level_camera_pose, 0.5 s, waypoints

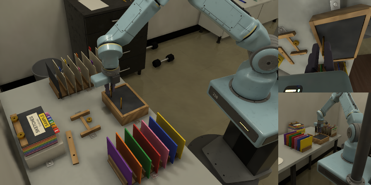R -82 656 735, 0 100 0, 82 0 57, 13. Base. Camera 1507, 3 67 74, 100 -5 0
R479664434500600500582500557013 B500500500

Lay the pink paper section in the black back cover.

R480661434500600499582500557019
